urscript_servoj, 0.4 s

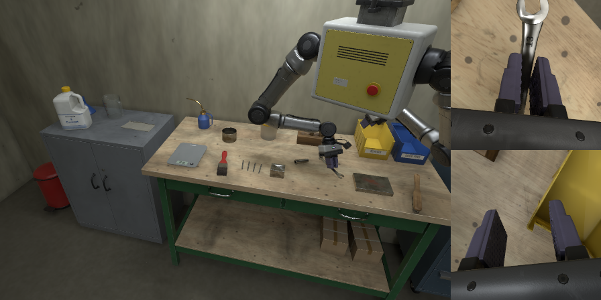R joints 24 18 -58 109 -147 75 -4, 396 38 202, 19 48 -86, 93 -38 0, 46. L joints -17 33 -59 125 27 -71 121, 60 49 103, -24 -44 -86, -88 48 0, 13. Torso joints 655. Base. Camera -1036 -307 869, 60 58 -55, 69 -72 0
servoj([0.4236, 0.3127, -1.0067, 1.9109, -2.5574, 1.3066, -0.0758]) # right
rq_move(130) # right
servoj([-0.2996, 0.5774, -1.0222, 2.1827, 0.4661, -1.2454, 2.1092]) # left
rq_move(220) # left
set_torso([0.655])
set_base([0.000, 0.000, 0.0000])

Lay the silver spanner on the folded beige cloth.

servoj([-0.2842, 0.6478, -1.0208, 2.2044, 0.5301, -1.2452, 2.0401]) # left
rq_move(255) # left
